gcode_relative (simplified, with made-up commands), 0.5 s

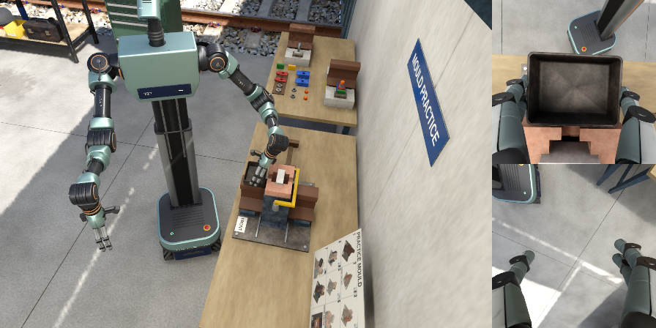R 663 -279 368, -1 0 -100, 99 14 -1, 117, tips 0 -68 145, 12 66 147, -12 66 146. L 386 371 257, -16 -33 -93, -91 41 2, 125, tips 0 73 146, 12 -69 147, -12 -69 147. Base. Camera 1427 63 1469, -66 16 -73, 21 98 2

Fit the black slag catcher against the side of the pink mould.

T1 G91 G1 X0.0 Y0.0 Z0.0 A0.0 B0.0 C0.0 S117.2
T2 G91 G1 X1.4 Y3.7 Z-21.5 A0.0 B0.0 C0.0 S110.4
